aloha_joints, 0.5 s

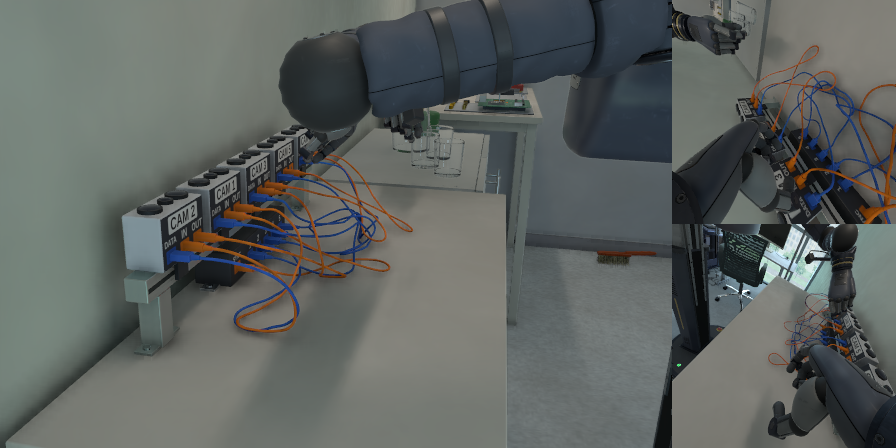R joints 52 78 -58 97 121 -82 -71, 400 -364 145, -18 3 -98, 5 100 2, 29, tips 16 16 109, 16 78 110, 6 43 74, -10 41 66, -21 40 59. L joints 76 24 -86 113 43 -67 -10, 516 -29 164, 62 21 -76, -6 97 23, 27, tips 16 -18 109, 16 -76 110, 6 -44 74, -10 -40 66, -22 -39 60. Torso joints 726. Base. Camera 185 953 397, 26 -91 -31, -96 -28 1
[1.320, 0.415, -1.500, 1.967, 0.754, -1.171, -0.171, 0.28, 0.016, -0.018, 0.109, 0.016, -0.076, 0.110, 0.006, -0.044, 0.074, -0.010, -0.040, 0.066, -0.022, -0.039, 0.060, 0.905, 1.365, -1.018, 1.692, 2.119, -1.430, -1.245, 0.30, 0.016, 0.016, 0.109, 0.016, 0.078, 0.110, 0.006, 0.043, 0.074, -0.010, 0.041, 0.066, -0.021, 0.040, 0.059, 0.726, 0.000, 0.000, 0.000]

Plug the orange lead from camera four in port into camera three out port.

[1.334, 0.845, -1.418, 2.264, 0.946, -1.060, -0.251, 0.34, 0.016, -0.014, 0.110, 0.015, -0.080, 0.110, 0.006, -0.044, 0.074, -0.010, -0.040, 0.066, -0.021, -0.039, 0.060, 0.918, 1.391, -1.003, 1.724, 2.135, -1.447, -1.222, 0.34, 0.015, 0.013, 0.110, 0.015, 0.080, 0.111, 0.006, 0.043, 0.074, -0.010, 0.041, 0.065, -0.022, 0.040, 0.059, 0.727, 0.000, 0.000, 0.000]
